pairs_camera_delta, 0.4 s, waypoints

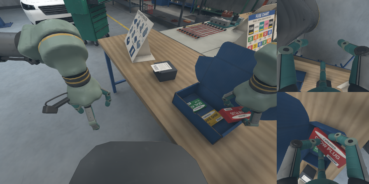R 351 69 393, 30 58 76, -91 42 4, 33, tips 0 -16 141, 28 8 145, -27 8 145. L -152 73 400, 0 69 72, -98 -13 12, 90, tips 0 53 146, 46 -26 147, -46 -26 147. Base. Head 0 46. Camera 489, 0 -69 -72

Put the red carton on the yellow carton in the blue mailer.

R: position x=-9 y=-16 z=+71 rotation rx=+3.4 ry=-0.1 rz=-16.9 grip=-15 thumb thumb_x=+0 thumb_y=+1 thumb_z=+0 index index_x=-20 index_y=-4 index_z=-8 middle middle_x=+20 middle_y=-3 middle_z=-7 | L: position x=-1 y=+0 z=+0 rotation rx=+0.0 ry=+0.1 rz=+0.0 grip=-1 thumb thumb_x=+0 thumb_y=+0 thumb_z=+1 index index_x=+0 index_y=+0 index_z=+0 middle middle_x=+0 middle_y=+0 middle_z=+0
